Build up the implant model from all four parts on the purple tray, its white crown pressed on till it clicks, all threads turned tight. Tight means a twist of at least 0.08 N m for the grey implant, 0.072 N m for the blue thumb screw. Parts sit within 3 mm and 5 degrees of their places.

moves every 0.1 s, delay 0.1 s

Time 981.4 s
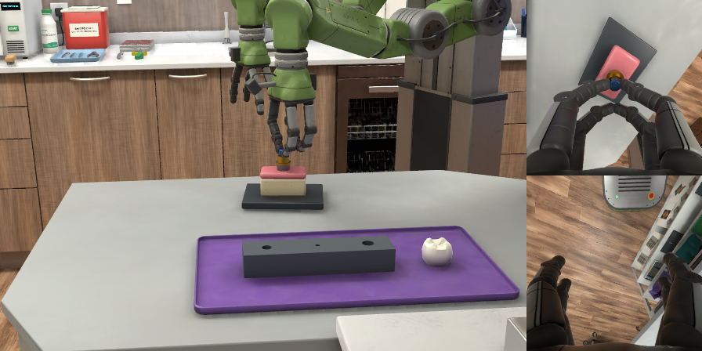C518 R493586649500600500546500411126t518426647i518574647m482574647r482426647e552545694 L512587554500600500458500591010t519513646i518488646m482495643r482506643e577540593

L502499495500541501500
L501499493500554501500
L500499492500560500500
L498499492500561500500
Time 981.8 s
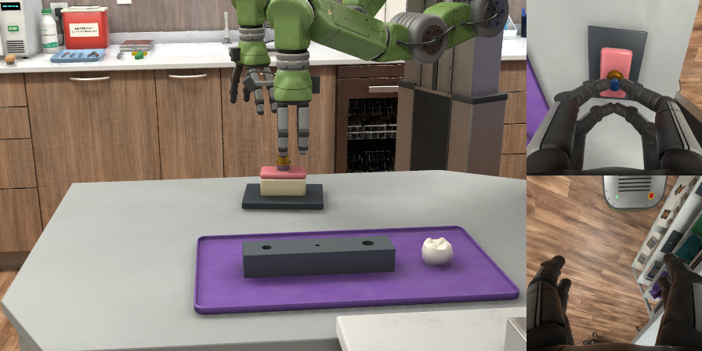C518 R493586649500600500546500411126t518426647i518574647m482574647r482426647e552545694 L513587551500600500510500599010t519513646i518488647m482495643r482505643e576542592

L496499493500561500500
L494499494500562500500
L493499496500561500500e492502494
L492499498500561501500e493498496
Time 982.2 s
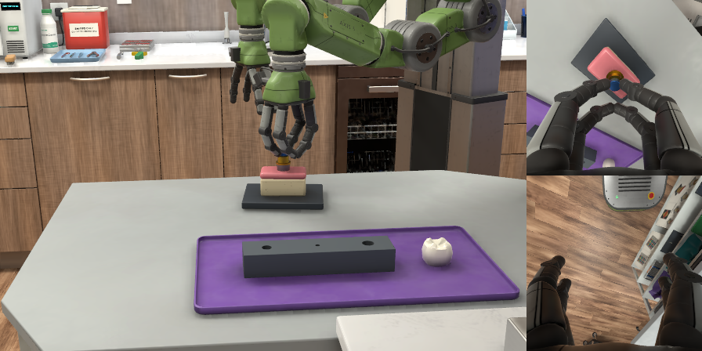C518 R493586649500600500546500411126t518426647i518574647m482574647r482426647e552545694 L511587548500600500584500555009t519513646i518488647m482495643r482505643e572546589

L492499500500561501500e493498497
L492499501500561500500e493499497
L492499503500561500500e494500498
L493499505500561500500e495500500
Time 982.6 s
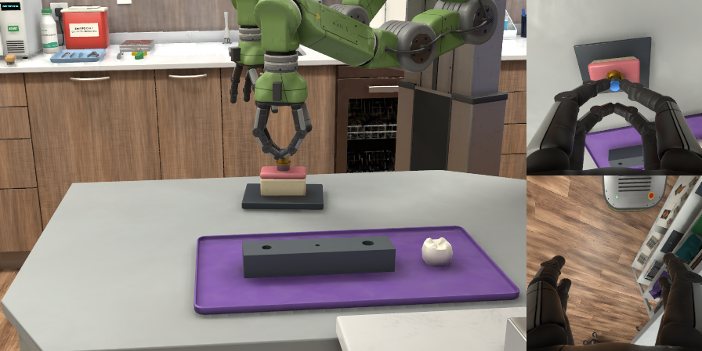C518 R493586649500600500546500411126t518426647i518574647m482574647r482426647e552545694 L507587548500600500596500470009t519513646i518488647m482495643r482505643e569545588

L494499507500561501500e497500501
L496499508500561501500e499500502
L498499509500561500500e500499503
L499499509500561500500e501500504
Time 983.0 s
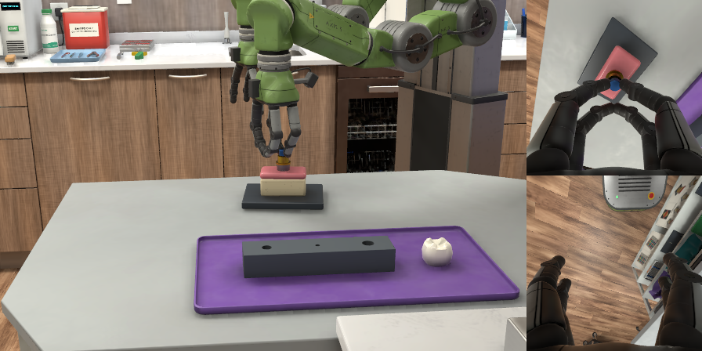C518 R493586649500600500546500411126t518426647i518574647m482574647r482426647e552545694 L504587550500600500538500407009t519513646i518488647m482495643r482505643e568545588

L501499510500561500500e503501504
L503499510500562501500e505501505
L505499508500561501500e506500505
L507499507500561500500e506501505
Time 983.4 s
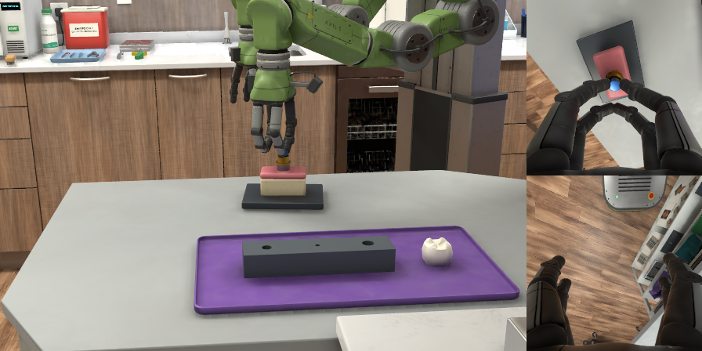C518 R493586649500600500546500411126t518426647i518574647m482574647r482426647e552545694 L505587554500600500452500412009t519513646i518488647m482495643r482505643e569545590

L508499506500561500500e506503504
L508500504500559500500e507503504
L507499503500549500500
L506499502500536500500
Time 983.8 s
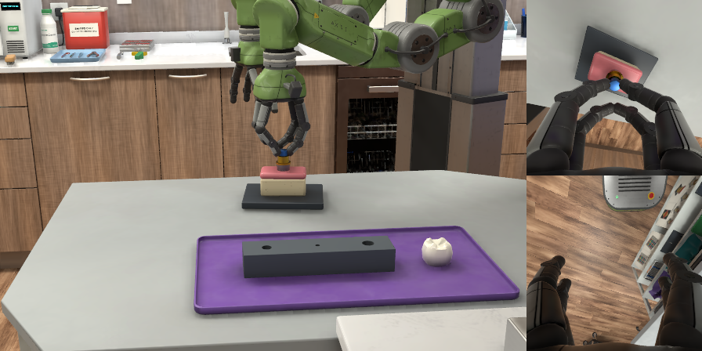C518 R493586649500600500546500411126t518426647i518574647m482574647r482426647e552545694 L508587556500600500402500480009t519513646i518487647m482495643r482505643e572546591

L503499501500520500500
hold
hold
hold
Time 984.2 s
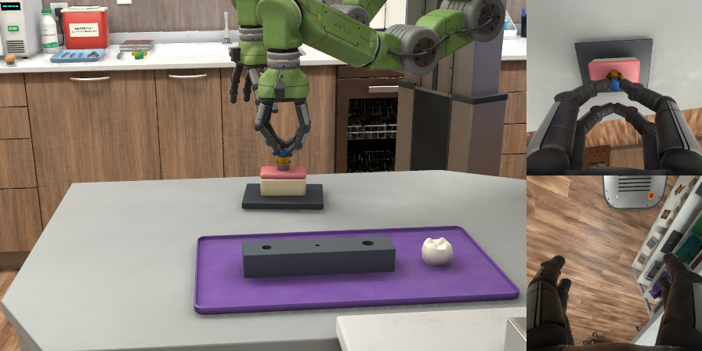C518 R493586649500600500546500411126t518426647i518574647m482574647r482426647e552545694 L509587556500600500401500514009t519513646i518488647m482495643r482505643e573548592

Lt500491496i501514494m500509496r500491496
Lt500499500i500501500m500501500r500499500
L501499501500499501500t500501500i500499500m500499500r500501500
L500499501500497501500t500502500i500499500m500499500r500501500
L499500501500488500500t500502499i500499499m500498499r500502499
L497500501500477500500t500502500i500498500m500498500r500502500
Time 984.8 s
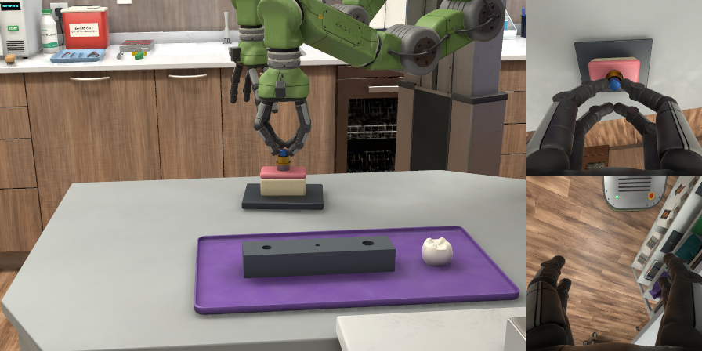C518 R493586649500600500546500411126t518426647i518574647m482574647r482426647e552545694 L509587556500600500401500512014t519515646i518485647m482493644r482507644e573548592

L495500500500462500500t500504500i500495499m500492501r500508501
L493499498500450500500m500491502r500509502
L493499496500444500500i500497500m500492502r500508502
L494499495500443500500i500499500m500495501r500505501e494493496
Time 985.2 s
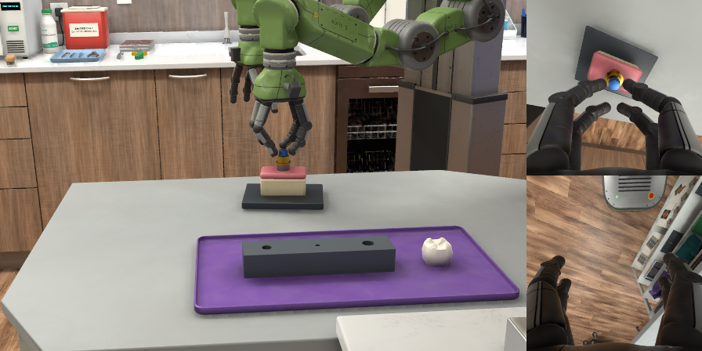C518 R493586649500600500546500411126t518426647i518574647m482574647r482426647e552545694 L506587556500600500407500462022t519519646i518481646m482486645r482514645e572544591

L496500494500443500500m500497501r500503501e495495496
L497499493500442500500e495498496
L499499492500442500500t499500500e496497496
L501500492500443500500m500499500r500501500e497499496
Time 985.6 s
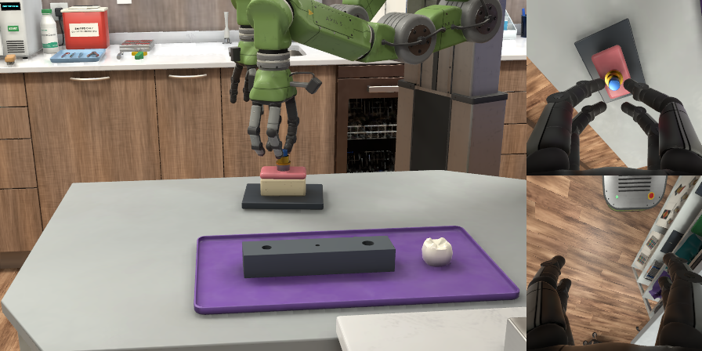C518 R493586649500600500546500411126t518426647i518574647m482574647r482426647e552544694 L504587553500600500466500406023t519519646i518480647m482481646r482518646e570542590

L502499492499443500500e498499497
L504500493500443500500e500499497
L506499493500443500500e501500498
L507499494500443500500e502501498
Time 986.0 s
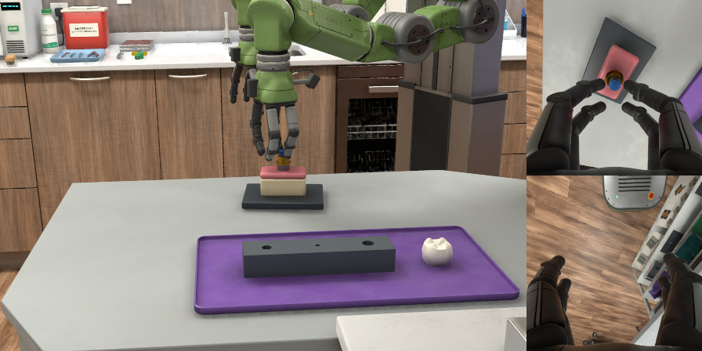C518 R493586649500600500546500411126t518426647i518574647m482574647r482426647e552544694 L504587550500600500546500411023t518519646i518480646m482481646r482519646e569541588

L508500496500443500500e503501500
L509499497500442500500e504503500
L509499499500443500500e505503501
L509499501500443500500e505503502
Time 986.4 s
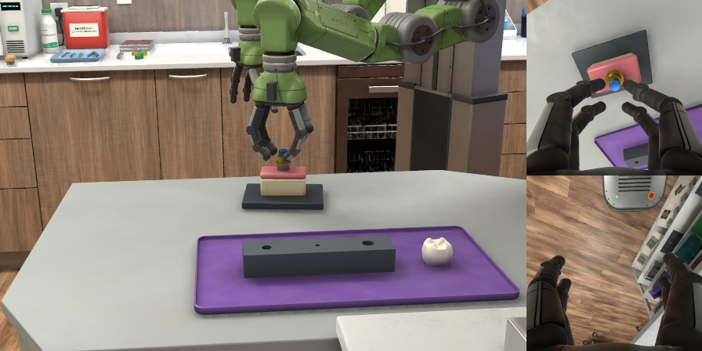C518 R493586649500600500546500411126t518426647i518574647m482574647r482426647e552544694 L507587548500600500597500474023t518519646i518480646m482481646r482519646e571542588

L509499503500442500500e505503503
L509500504500442500500e506503504
L508499506500443500500e506501505
L506499507500443500500
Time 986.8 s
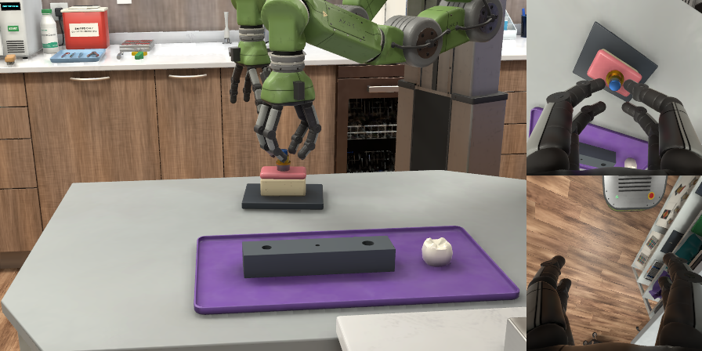C518 R493586649500600500546500411126t518426647i518574647m482574647r482426647e552545694 L511587548500600500584500554023t518519646i518480646m482481646r482519646e573543590

L505500509501443499500
L504500509501444500500
L502499507500454500500
L501499505500467500500
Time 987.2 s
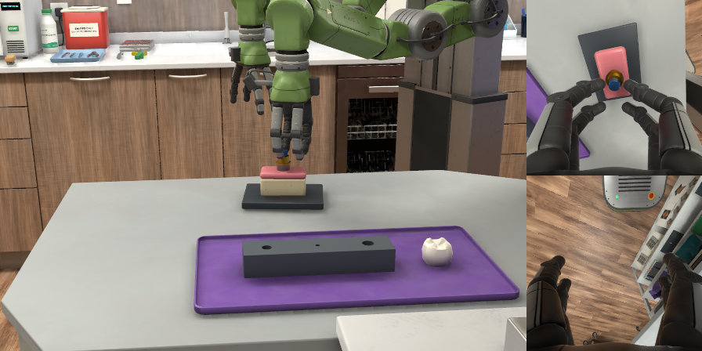C518 R493586649500600500546500411126t518426647i518574647m482574647r482426647e552545694 L513587551500600500518500598023t518519646i518480646m482481646r482519646e576540592

L500499503500482500500
hold
hold
hold
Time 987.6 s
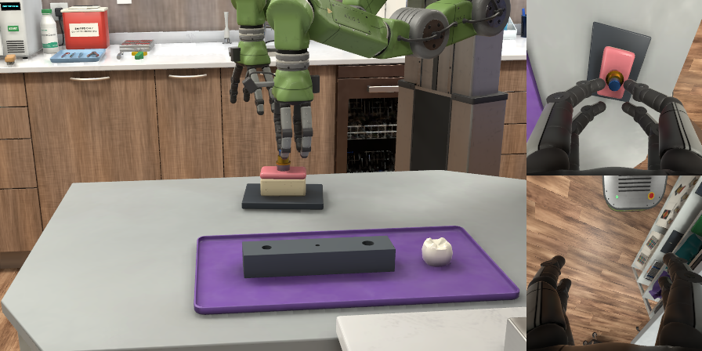C518 R493586649500600500546500411126t518426647i518574647m482574647r482426647e552545694 L513587552500600500486500599023t518519646i518480646m482481646r482519646e577539592

Lt500496500i500505500m500504500r500496500
hold
Lt500496500i500505500m500504500r500496500
Lt500496500i500505500m500505500r500496500
Lt500496500i500505500r500496500
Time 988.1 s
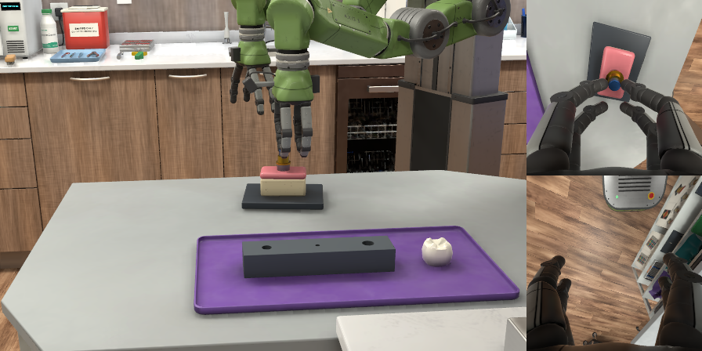C518 R493586649500600500546500411126t518426647i518574647m482574647r482426647e552545694 L513587552500600500487500599015t518515646i518484647m482484646r482516646e577539592

Lt500501500i500500499m500505500r500496500
Lt500499500i500503499m500501500r500499500
Lt500492497i500512495m500509496r500491496
Lt500485494i500522491m500518491r500482491
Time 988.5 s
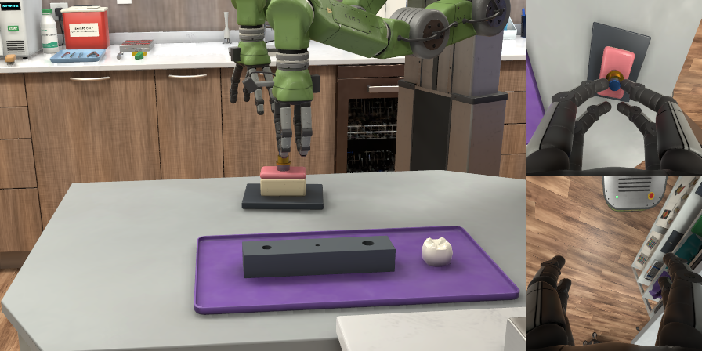C518 R493586649500600500546500411126t518426647i518574647m482574647r482426647e552545694 L513587552500600500487500599014t518515647i518485647m482489646r482512646e577539592

Lt500481491i500527487m500522488r500478488
L501499500500506500500i500526487r500483491
L501499498500518500500i500526487r500482491
L501499496500534500500
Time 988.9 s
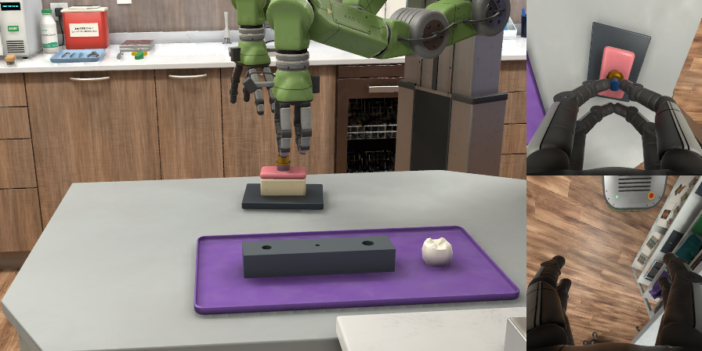C518 R493586649500600500546500411126t518426647i518574647m482574647r482426647e552545694 L513587552500600500490500599010t518513646i518487646m482495643r482506643e577540592

L500499494500548500500
L498499492500557501500
L496499493500561501500
L494499494500562500500
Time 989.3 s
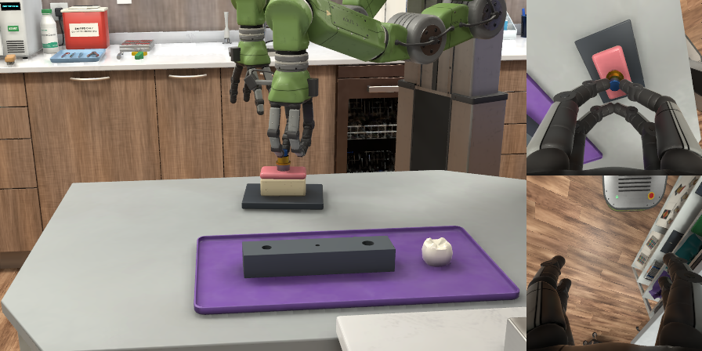C518 R493586649500600500546500411126t518426647i518574647m482574647r482426647e552545694 L512587550500600500550500587010t518513646i518487646m482495643r482505643e575542591

L493499496500561500500
L492499498500561501500e492504495
L492499499500561501500e493500497
L492499501499561500500
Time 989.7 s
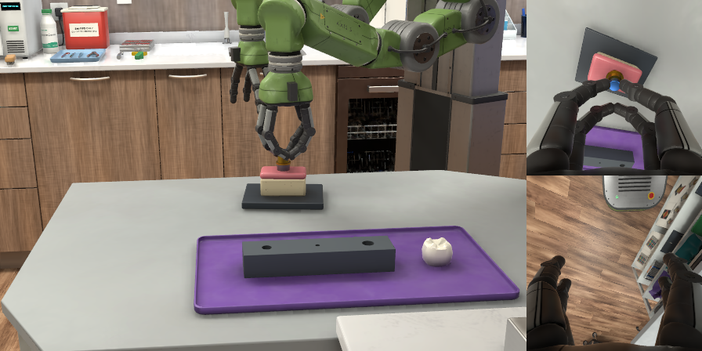C518 R493586649500600500546500411126t518426647i518574647m482574647r482426647e552545694 L509587548500600501599500516010t518513646i518487646m482495643r482505643e571545588

L492499503499561500500e493501498
L493499505500561500500e495499500
L494499507500561500500e497499501
L495499508500561501500e498500502
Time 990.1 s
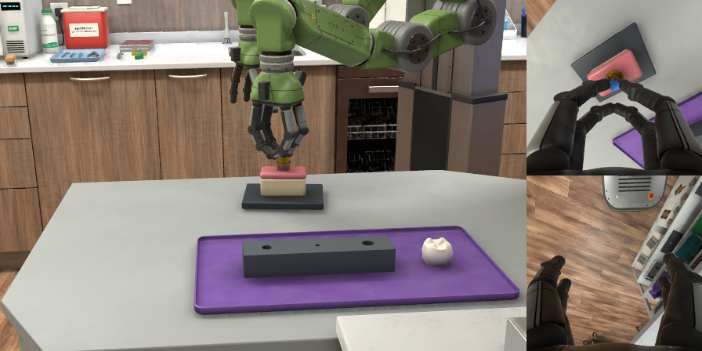C518 R493586649500600500546500411126t518426647i518574647m482574647r482426647e552544694 L505587549501600500575500434010t518513646i518487646m482495643r482505643e568545588

L497499509501561501500e500501503
L499499510500561500500e501500503
L501499510500562500500e503500504
L503499509500561500500e504500505
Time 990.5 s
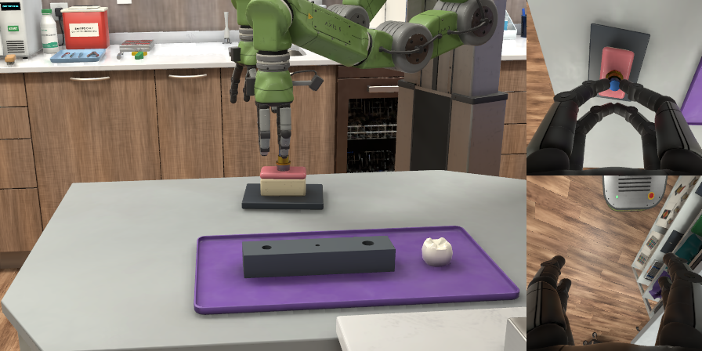C518 R493586649500600500546500411126t518426647i518574647m482574647r482426647e552545694 L504587552500600500496500400010t518513646i518487646m482495643r482505643e568546589

L505499508500561500500e506500505
L507499507500561500500e506502505
L508499506500561500500e507502504
L509499504500561500500e506504503
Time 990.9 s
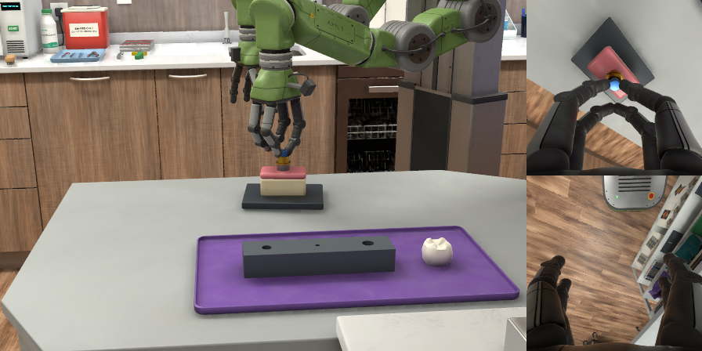C518 R493586649500600500546500411126t518426647i518574647m482574647r482426647e552544694 L506587555500600500420500440010t518513646i518487646m482495643r482505643e571546591

L510499502500561500500
L509499501500554500500
L507499500500543500500
L505499500500528500500
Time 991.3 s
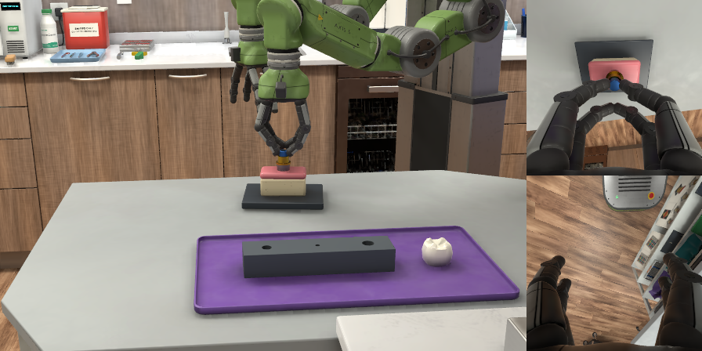C518 R493586649500600500546500411126t518426647i518574647m482574647r482426647e552545694 L509587556500600500402500520010t518513646i518487646m482495643r482505643e573549592

hold
L501499501500503500500
hold
hold
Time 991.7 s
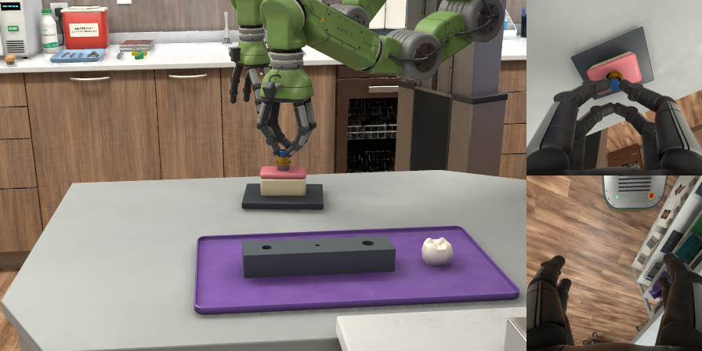C518 R493586649500600500546500411126t518426647i518574647m482574647r482426647e552545694 L510587556500600500410500544010t518513646i518487646m482495643r482505643e574550592

Lt500491496i500514495m500509496r500491496
Lt500499500i500501500m500501500r500499500
L501499501500499500500t500501500i500499500m500499500r500501500
L500499501500497500500t500501500i500499500m500499500r500501500
L499500501500489500500t500502499i500499499m500498499r500502499
L497500502500477500500t500502499i500498499m500498499r500502499
L495500502500461500500t500505500i500495499m500492501r500508501
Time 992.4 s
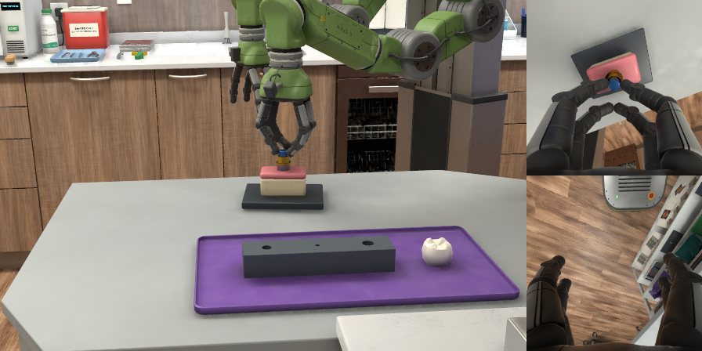C518 R493586649500600500546500411126t518426647i518574647m482574647r482426647e552545694 L510587556500600500407500537015t518515646i518484647m482492644r482508644e573550592

L493499501500449500500t500503501m500491503r500509503
L493499499500444500500i500497500m500492502r500508502
L493499497500443500500m500495501r500505501
L494500496500443500500m500497501r500503501
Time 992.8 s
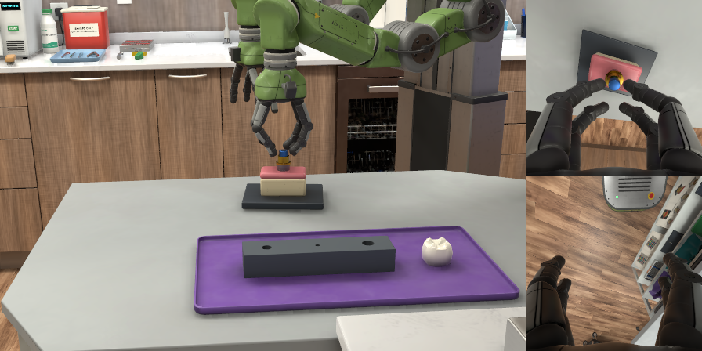C518 R493586649500600500546500411126t518426647i518574647m482574647r482426647e552545694 L507587556500600500404500472023t518519647i518480646m482484646r482516646e572545591

L495500494499442500500
L496499493499443500500
L497498492500443500500
L499499492500443500500
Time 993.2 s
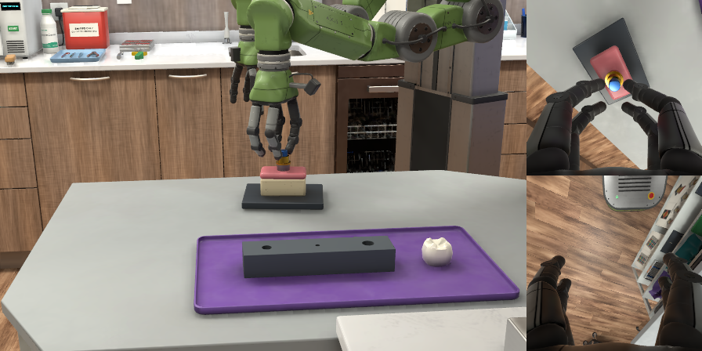C518 R493586649500600500546500411126t518426647i518574647m482574647r482426647e552545694 L504587554501600500456500410023t518519647i518480646m482481647r482519647e570540590

L501499492500442500500
L503499492499442500500
L505499493499443500500
L507500494500443500500
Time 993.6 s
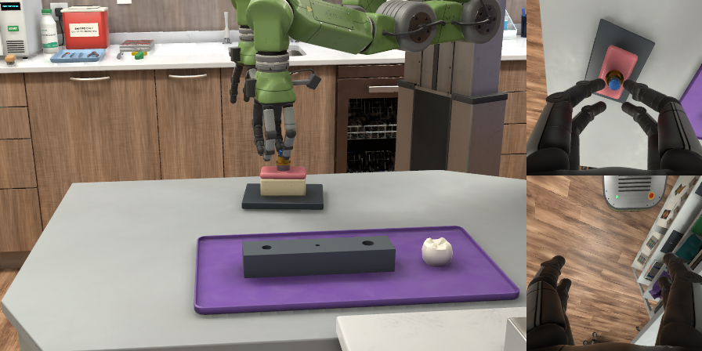C518 R493586649500600500546500411126t518426647i518574647m482574647r482426647e552545694 L504587550500600500537500407023t518519647i518480646m482481647r482519647e570535589

L508499495500443500500
L508499497500443500500
L509500498500443500500
L509499500500443500500
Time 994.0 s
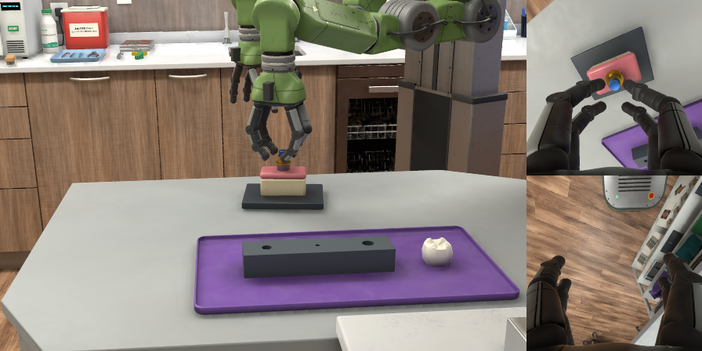C518 R493586649500600500546500411126t518426647i518574647m482574647r482426647e552545694 L507587548500600500593500464023t518519647i518480646m482481647r482519647e571535589

L510499502500442500500
L509499504500442500500
L508500505500443500500
L507500506500443499500
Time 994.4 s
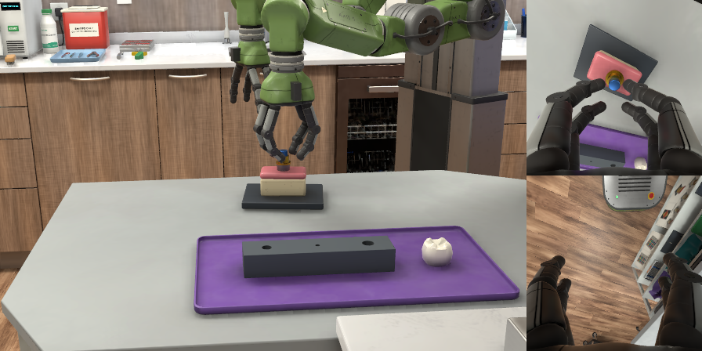C518 R493586649500600500546500411126t518426647i518574647m482574647r482426647e552545694 L510587548500600500589500545023t518519647i518480646m482481647r482519647e574537590

L506500508500442499500
L504500509500442500500
L502499509500444500500
L501499507500454500500
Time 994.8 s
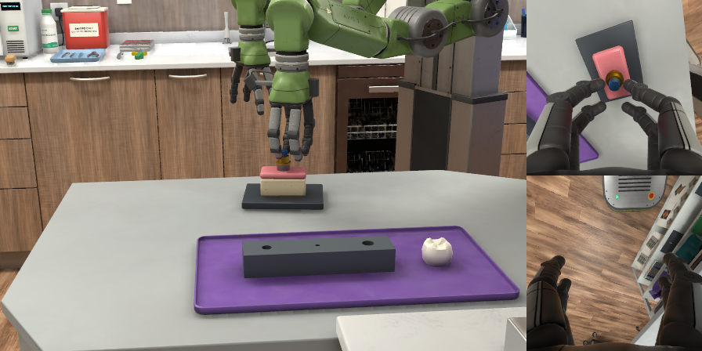C518 R493586649500600500546500411126t518426647i518574647m482574647r482426647e552545694 L513587551500600500527500596023t518519647i518480646m482481647r482519647e576539592

L501499505500467500500
L501499503500482500500
L500500502500493500500
L500500501
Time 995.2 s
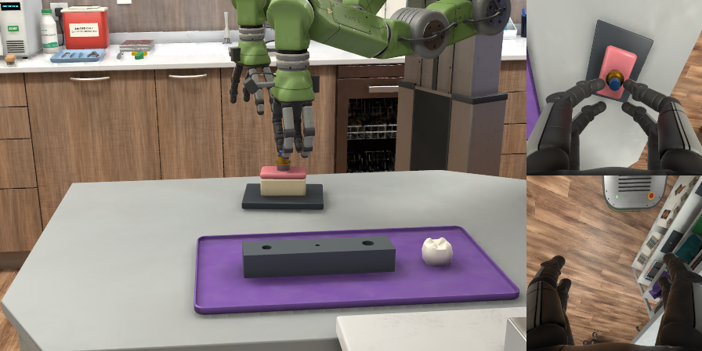C518 R493586649500600500546500411126t518426647i518574647m482574647r482426647e552545694 L513587553500600500477500597023t518519647i518480646m482481647r482519647e577540593

hold
Lt500496500i500502501m500503500r500497500
Lt500494500i500504501m500505500r500495500
Lt500494500i500505500m500505500r500495500
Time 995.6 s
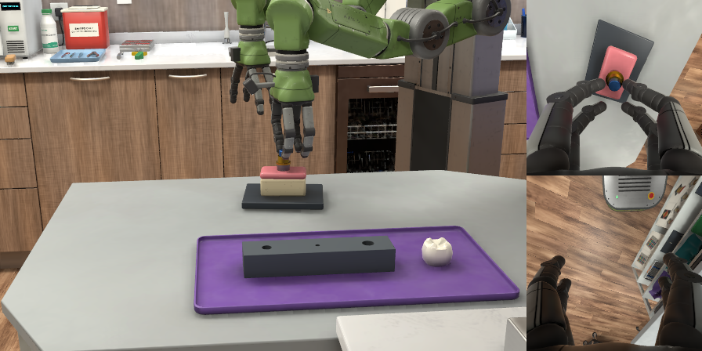C518 R493586649500600500546500411126t518426647i518574647m482574647r482426647e552545694 L513587553500600500476500597020t518517647i518481647m482482647r482518647e577540593

Lt500494500i500506500m500505500r500495500
Lt500500499i500506500m500505500r500495500
Li500501500m500505500r500495500
Lm500505500r500495500
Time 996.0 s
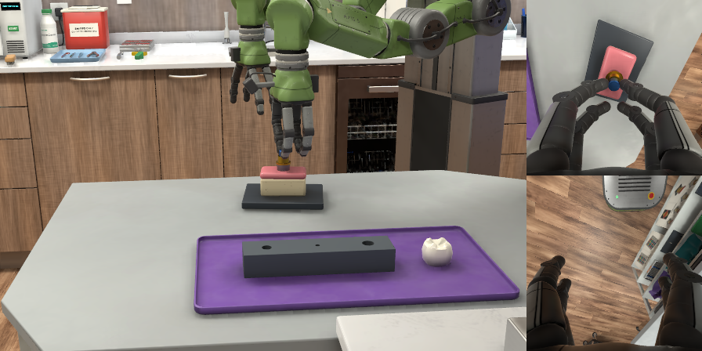C518 R493586649500600500546500411126t518426647i518574647m482574647r482426647e552545694 L513587553500600500476500597013t518514647i518485648m482488647r482512647e577540593

Lm500506500r500495500
Lm500505500r500494500
Lt500491496i500514494m500511494r500489494
Lt500483492i500526487m500522486r500478486
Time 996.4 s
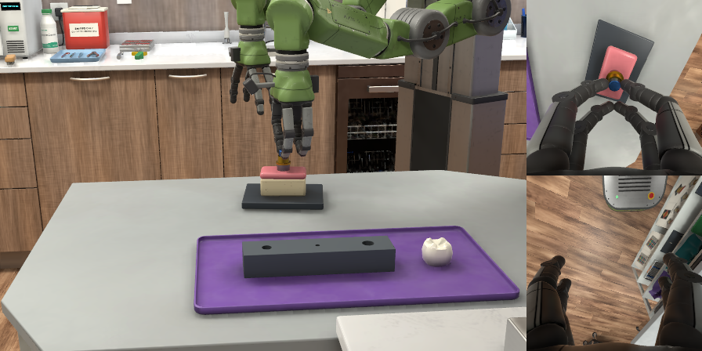C518 R493586649500600500546500411126t518426647i518574647m482574647r482426647e552545694 L513587553500600500476500597014t518515646i518485647m482493647r482507647e577540593

Lt500477488i500534480m500530479r500470479
L501499500500502500500i500533481r500471481
L501498499500512500500m500528481
L502498497500525500500i500532482
L501499495500541500500
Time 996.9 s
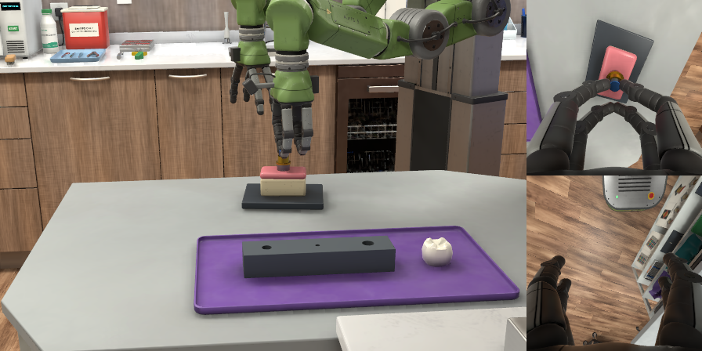C518 R493586649500600500546500411126t518426647i518574647m482574647r482426647e552545694 L513587553500600500482500598009t518513646i518488646m482495645r482505645e577540592

L500499493500553501500
L498499492500559501500
L496499493500560500500
L495498494500560500500
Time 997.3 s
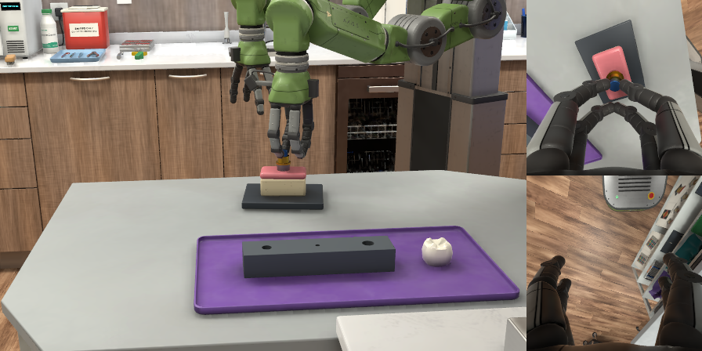C518 R493586649500600500546500411126t518426647i518574647m482574647r482426647e552545694 L512588550500600500550500587009t518513645i518488646m482495645r482505645e575543591

L493498495500561500500
L492499497500561501500e492503495
L492499499500560501500e493499496
L492499501500560500500e493499497
